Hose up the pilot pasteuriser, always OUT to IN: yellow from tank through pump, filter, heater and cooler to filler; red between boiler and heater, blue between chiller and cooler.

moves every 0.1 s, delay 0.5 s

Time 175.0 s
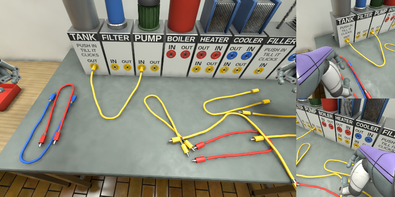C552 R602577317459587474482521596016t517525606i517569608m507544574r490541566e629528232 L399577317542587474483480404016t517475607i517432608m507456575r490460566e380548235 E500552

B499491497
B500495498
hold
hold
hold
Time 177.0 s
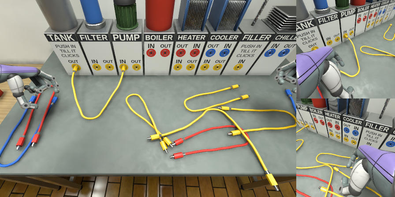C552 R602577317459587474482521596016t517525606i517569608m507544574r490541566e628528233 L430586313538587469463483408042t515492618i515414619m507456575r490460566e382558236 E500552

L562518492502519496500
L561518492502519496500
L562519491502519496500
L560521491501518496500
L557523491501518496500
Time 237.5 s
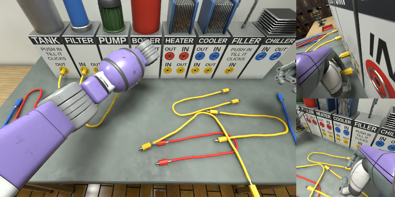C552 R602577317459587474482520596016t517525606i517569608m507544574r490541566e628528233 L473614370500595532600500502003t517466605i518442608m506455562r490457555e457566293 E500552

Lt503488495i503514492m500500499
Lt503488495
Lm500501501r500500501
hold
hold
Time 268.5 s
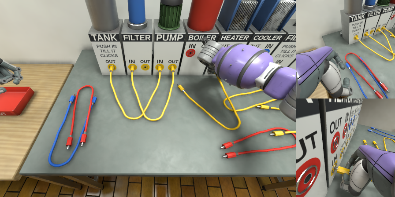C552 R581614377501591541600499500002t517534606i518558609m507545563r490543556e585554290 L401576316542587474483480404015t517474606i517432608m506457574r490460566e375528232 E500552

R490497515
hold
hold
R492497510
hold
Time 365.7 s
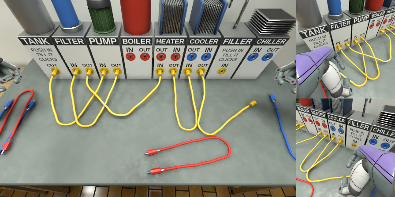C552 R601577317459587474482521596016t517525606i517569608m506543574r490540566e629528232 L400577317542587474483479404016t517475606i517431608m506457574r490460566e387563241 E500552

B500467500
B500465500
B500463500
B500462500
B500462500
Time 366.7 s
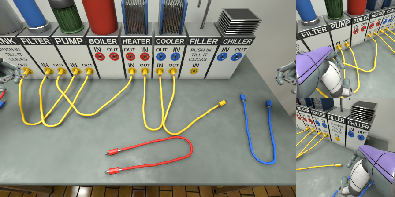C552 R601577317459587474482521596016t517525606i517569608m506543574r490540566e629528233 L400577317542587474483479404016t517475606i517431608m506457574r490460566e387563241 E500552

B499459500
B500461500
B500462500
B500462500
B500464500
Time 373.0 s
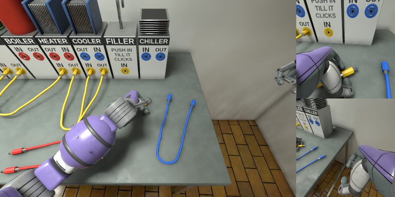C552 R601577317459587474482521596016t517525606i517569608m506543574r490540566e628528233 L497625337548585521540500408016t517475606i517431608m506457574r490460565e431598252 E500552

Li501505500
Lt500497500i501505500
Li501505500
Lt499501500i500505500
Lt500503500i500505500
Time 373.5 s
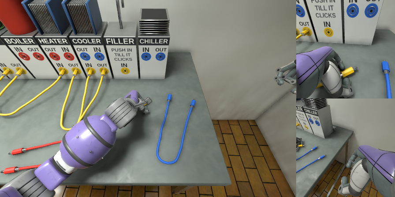C552 R601577317459587474482521596016t517525606i517569608m506543574r490540566e628528233 L497625337548585521540500408014t517474607i517433608m506457574r490460565e431598252 E500552

Lt501496498i501505498
Lt502483492i503514491m500500498r500499498
Lt503474485i505522483m500500497r500500497
Lt503472483i505524482m500500497r500500497
Lm500500497r500500497
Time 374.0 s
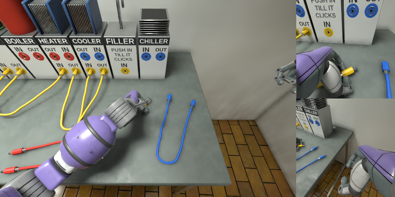C552 R601577317459587474482521596016t517525606i517569608m506543574r490540566e628528233 L497625337548585521540500408008t517471607i518440609m506457574r490460565e431598252 E500552

Lm500500497
L500501500i506525482m500500497r500500497
Lt503474483i506525481m500500497
L500500500m500500497r500499497
L499494500
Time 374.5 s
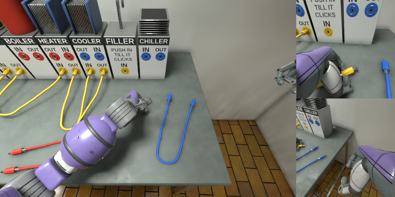C552 R601577317459587474482521596016t517525606i517569608m506543574r490540566e628528233 L498626337548585521540500408003t518467606i519443607m506456571r490459562e431598251 E500552

L498487501t503474482m500500497r500499498
L495479503500497500500
L492474504500492501500i506526480m500499498r500499498
L489474506499485503500
L486477509497478504500e521499515
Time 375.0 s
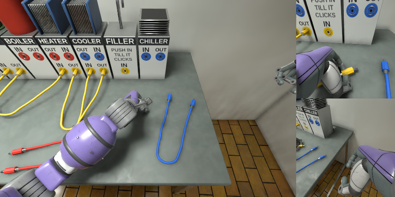C552 R601577317459587474482521596016t517525606i517569608m506543574r490540566e628528233 L498625337548585521540500408002t518466606i518442608m506456566r490458558e431598251 E500552

L484482510497475504500e525498518
L484487511497474504500e527497518
L484491513496474504500
L484493514495474504500
L484496515495475503500
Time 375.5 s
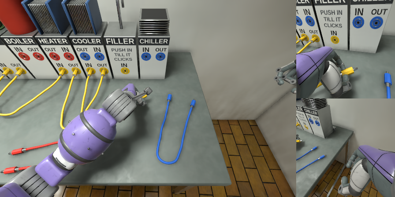C552 R601577317459587474482521596016t517525606i517569608m506543574r490540566e628528233 L493614339542586527554500416003t518466606i518441608m506455563r490457556e436597256 E500552

L485498517496475503500
L485501520496475502500
L485505523495476502500e522479526
L487509526495479501500e514474530
L489511528497483501500e508472530
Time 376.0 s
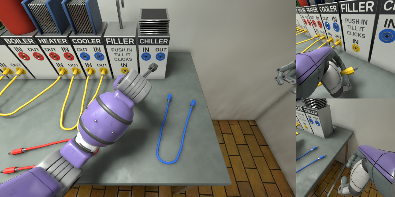C552 R601577317459587474482521596016t517525606i517569608m506543574r490540566e628528233 L483608346521591536587499450002t517466606i518441608m506455563r490457555e450594266 E500552

L492512525498490501500e503476524
L496511519e500483516
L498506511e499491507
Le499497501
L501500500t504476485i506526481
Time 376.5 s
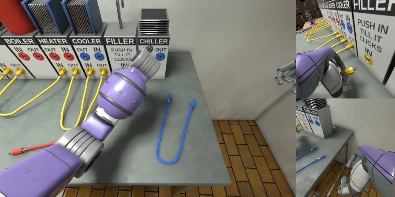C552 R601577317459587474482521596016t517525606i517569608m506543574r490540566e628528233 L475611358503594533600500491002t517465605i518441609m506455563r490457555e460582280 E500552

Lt504480488i505522484m500499499r500499499
L500501500501500500500t503484491i504519488m500499498r500499498
L500499503504498499500t502488494i503515491r500499499
L500499505505497499500e498498502
L501499506504498500500m500500501r500500501e498495504
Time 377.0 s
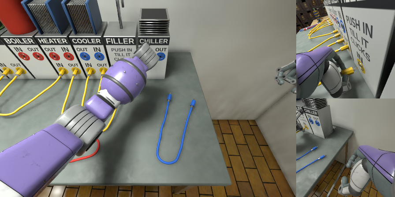C552 R601577317459587474482521596016t517525606i517569608m506543574r490540566e628528233 L473614365501595532600500497002t517465605i518441609m506455563r490457555e460577285 E500552

L500500506e498494505
L500499506
L500500505
Lt504485492i503518488m500501501
Lt505482491i504520486
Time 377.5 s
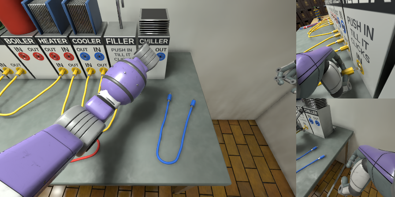C552 R601577317459587474482521596016t517525606i517569608m506543574r490540566e628528233 L473614367501593537600500499004t517466606i519441609m506454561r490456554e459577285 E500552

Lt505480489i505522484r500501501
Lt505478487i506524482
Lt506474484i507527478
L500499501
L500499499
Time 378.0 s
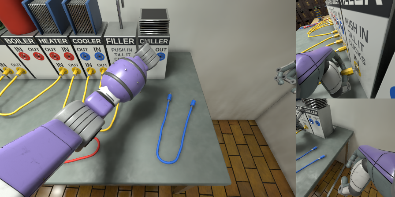C552 R601577317459587474482521596016t517525606i517569608m506543574r490540566e628528233 L473614369500593538600500500003t516466605i518441609m506455563r490456555e460575287 E500552

L500500496
L500500495
L500500496t505478487i506524482m500499499r500499499
Lt504482491i505521486m500499498r500499498
Lt504486493i504517489
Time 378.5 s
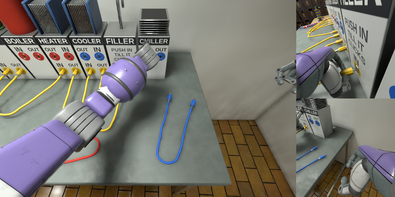C552 R601577317459587474482521596016t517525606i517569608m506543574r490540566e628528233 L473614368500592538600500499002t516466605i518441609m506455563r490457556e459576286 E500552

Lt503488495i503515491
Lm500500501r500500501
hold
hold
hold
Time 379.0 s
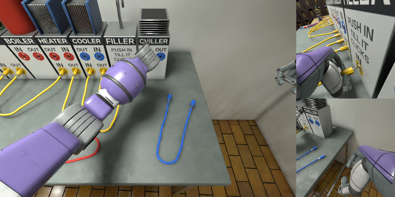C552 R601577317459587474482521596016t517525606i517569608m506543574r490540566e628528233 L473614367500592538600500499003t518466606i518441609m506454561r490456555e459577285 E500552

hold
L500500500497499500500
L499501500495499500500
L499501501496499500500
L499500503e500493505
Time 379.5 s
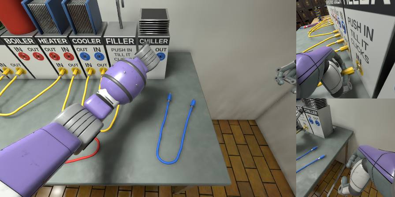C552 R601577317459587474482521596016t517525606i517569608m506543574r490540566e628528233 L473614367500593538600500499004t518467606i519441609m506454562r490456555e459577285 E500552

L500499505e499491506
L500500506e499492506
hold
Lt502486494i502517489r500501500
Lt503483492i503519486m500501501
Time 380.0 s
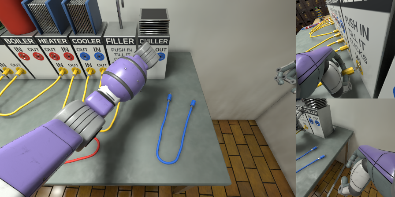C552 R601577317459587474482521596016t517525606i517569608m506543574r490540566e628528233 L473614367500594533600500501004t518467606i519441609m506454562r490456555e460574287 E500552

Lt504481490i504521484
L500500501t504477487i505524481
L501500504502501500500t504475485i506525479
L502499507503502500500t505474484i507526478
L504498509503502500500
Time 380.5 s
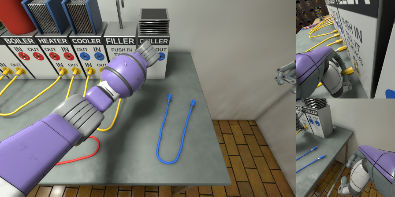C552 R601577317459587474482521596016t517525606i517569608m506543574r490540566e628528233 L473614368500594533600500501004t518466606i519441609m506455562r490457555e460572289 E500552

L505498510502502500500t505475485
L507498511e505489506
L508497513e506485508
L508496515t504476485i507528480e508484508
L508496516e510485507
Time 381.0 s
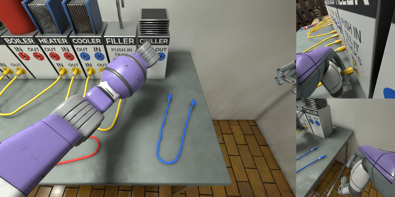C552 R601577317459587474482521596016t517525606i517569608m506543574r490540566e628528233 L474614370500593536600500499002t518466605i518441608m506455563r490457555e460572289 E500552

L507496515e508487505
Lt505479487i507531478e506490504
hold
hold
L505496512503503500500
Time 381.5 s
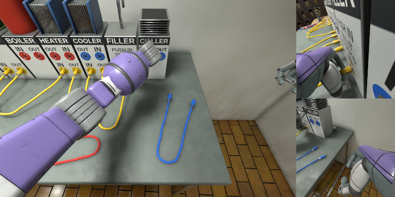C552 R601576317459587474482520596016t517525606i517569608m506543574r490540566e628528233 L475614373500593536600501500000t515462603i517437609m506455563r490457555e462568292 E500552

L504497514504504500500
hold
hold
hold
L500498505
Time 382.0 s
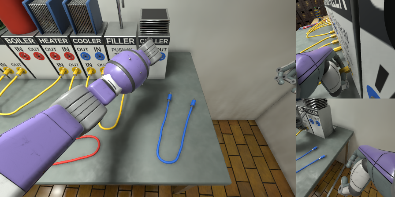C552 R601576317459587474482520596016t517525606i517569608m506543574r490540566e628528233 L475614374500593538600500500000t515460603i517436610m506455563r490457555e462568292 E500552

L495499500e485504498
L494499498
L494499497
L495499497
L496499498500500500500
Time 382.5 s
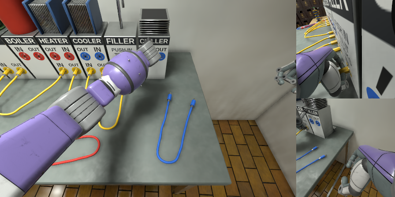C552 R601576317459587474482521596016t517525606i517569608m506543574r490540566e628528233 L475614374501592539600500498000t514460603i517436610m506455563r490457555e460569291 E500552

hold
hold
L499500499t502488494i503517491
L500500500t500499500i500501500
L501500500t500501500i500499500
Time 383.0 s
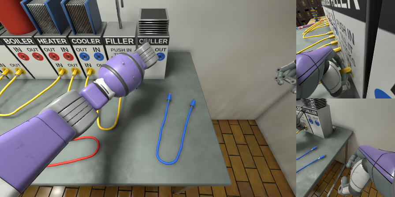C552 R601577317459587473482521596016t517525606i517569608m506543574r490540566e627528232 L473614372502592540600500496001t516463604i518438610m506455563r490457555e456570290 E500552

L501500500t500501500i500498499
Lt500502501i500499499
L500499499t500503500i500498499
L499495496t500510502i499493498m500501504r500501504
L499489492t501509502i499493497m500502507r500501505
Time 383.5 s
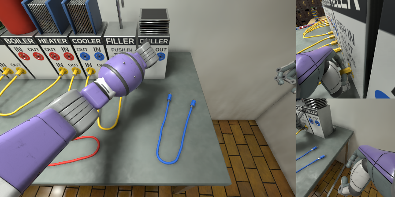C552 R601577317459587474482521596016t517525606i517569608m506543574r490540566e628528233 L474614373501592540600500496003t516464604i518437611m506455563r490457555e457570290 E500552

L497480486499500500500t501505501i499497498m500501507r500501505
L492474480497502500500t501501500i500501499m500500506r500501505
L485471476494509499500m500499504r500501505
L479471474492517497500m500500503r500501504
L477476477492524495500i500501500e447501488
L478483482493527494500m500500501e448498485
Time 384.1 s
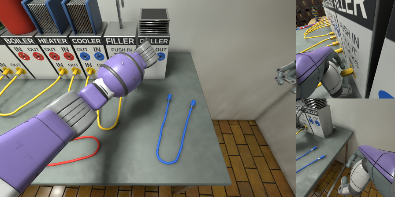C552 R601577317459587474482521596016t517525606i517569608m506543574r490540566e628528233 L474611370501592540600500496016t516474606i517429608m506457568r490458559e453571289 E500552

L479487486494529493500r500500501
L479489487494530492500
L479490488494530491500t500501500
L479491489495529491500
L479492489495529491500
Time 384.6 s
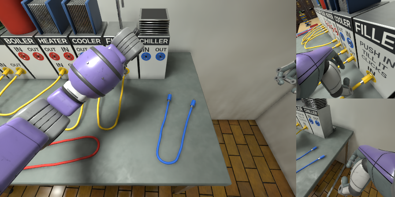C552 R601577317459587474482521596016t517525606i517569608m506543574r490540566e628528233 L465597358515595527595494469015t517474606i517431607m506457574r490460565e430573284 E500552

L478493489495529491500
L477494489495529491500
L477494489496529491500
L475494488497530491500
L472494486498530492500
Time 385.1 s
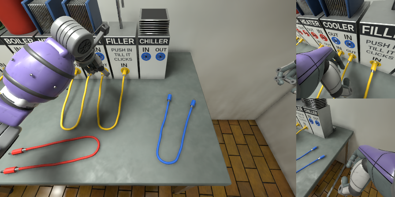C552 R601577317459587474482521596016t517525606i517569608m506543574r490540566e628528233 L455592350538592503563476427016t517475606i517431608m506457574r490460566e409570273 E500552

L467493483500527494500
L460491478502524495500
L452490473505515497500
L447488469508506499500
L447487467509501500500
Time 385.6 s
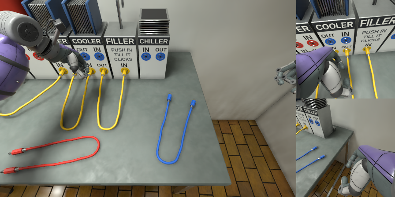C552 R601577317459587474482521596016t517525606i517569608m506543574r490540566e628528233 L443588342546585473512464408016t517475606i517431608m506457574r490460566e398565266 E500552

L449486467508500500500e472474449
L458486472506500500500
L469487479
L484493488500501500500
L495498496
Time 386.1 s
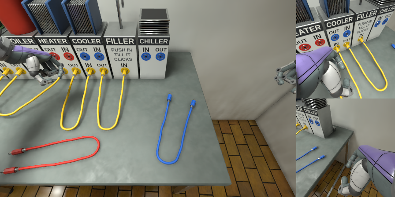C552 R601577317459587474482521596016t517525606i517569608m506543574r490540566e628528233 L418582328542585468483472405016t517475606i517431608m506457574r490460566e385557248 E500552

hold
hold
hold
B500501500
B500504500
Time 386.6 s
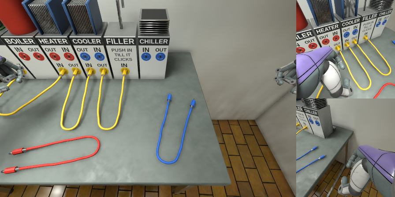C552 R601577317459587474482521596016t517525606i517569608m506543574r490540566e628528233 L402577318542587474482480404016t517475606i517431608m506457574r490460566e379549236 E500552

B500507500
B499510500
B499512500
B499515500
B499518500
B499520500
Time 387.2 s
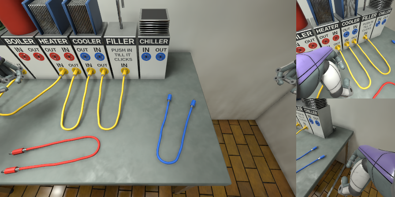C552 R601577317459587474482521596016t517525606i517569608m506543574r490540566e627528233 L401577317541587474482479404016t517475606i517431608m506457574r490460566e378549236 E500552

B499522500
B498525500
B498527500
B498529500
B498531501
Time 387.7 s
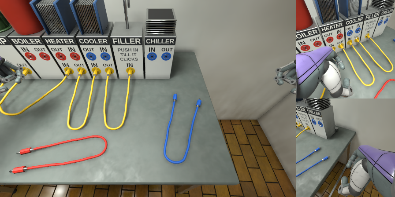C552 R601577317459587474482521596016t517525606i517569608m506543574r490540566e626528233 L402577317541587474482479404016t517475606i517431608m506457574r490460566e378549235 E500552

B498532501
B498534500
B498536500
B498537500
B498538500
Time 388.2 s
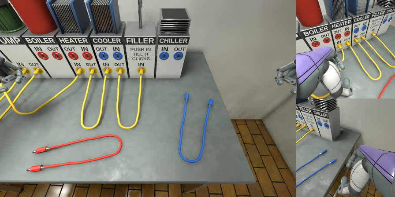C552 R601577317459587474482521596016t517525606i517569608m506543574r490540566e626528233 L402577317542587474482479404016t517475606i517431608m506457574r490460566e377549235 E500552

B498539500
B497539500
B497539500
B498541500
B498541501
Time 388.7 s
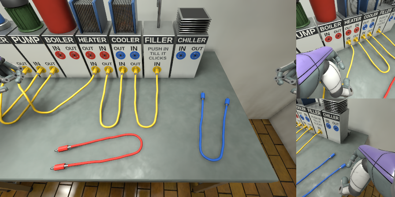C552 R601577317459587474482521596016t517525606i517569608m506543574r490540566e626528233 L402577318542587474482479404016t517475606i517431608m506457574r490460566e377549236 E500552

B497541501
B497540500
B498539500
B498539500
B498538500
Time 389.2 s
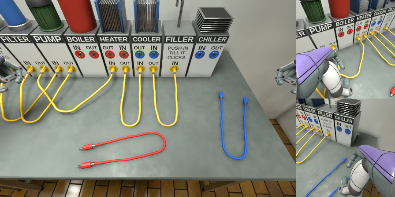C552 R601577317459587474482521596016t517525606i517569608m506543574r490540566e625528233 L402577318541587474482479404016t517475606i517431608m506457574r490460566e376549236 E500552

B498537500
B498535500
B498533500
B498531500
B498531500
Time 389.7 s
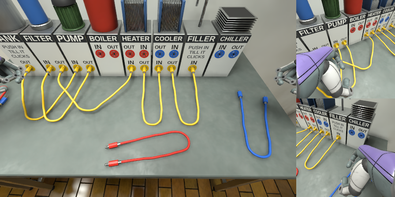C552 R601577317459587474482521596016t517525606i517569608m506543574r490540566e625528233 L402577317542587474482479404016t517475606i517431608m506457574r490460566e377549235 E500552

B498529500
B498527501
B498525501
B499522500
B499520500
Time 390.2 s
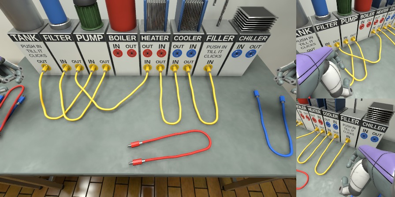C552 R601577317459587474482521596016t517525606i517569608m506543574r490540566e626528233 L402577317542587474482479404016t517475606i517431608m506457574r490460566e377549235 E500552

B499518500
B499515500
B499512500
B499509500
B500507500
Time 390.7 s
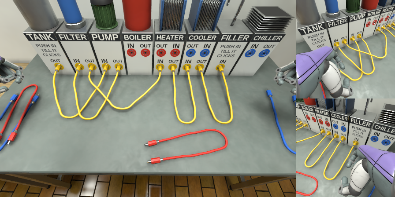C552 R601577317459587474482521596016t517525606i517569608m506543574r490540566e627528233 L402577318542587474482479404016t517475606i517431608m506457574r490460566e378549236 E500552

hold
hold
hold
hold
hold
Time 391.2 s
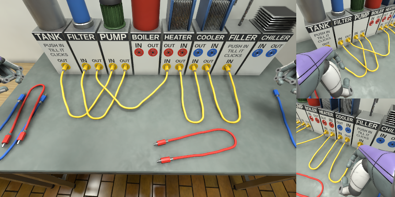C552 R601577317459587474482521596016t517525606i517569608m506543574r490540566e627528233 L402577318542587474482479404016t517475606i517431608m506457574r490460566e379549236 E500552

hold
R488506497
R475512494499499501500
R460518490497499501500
R449522487496498502500
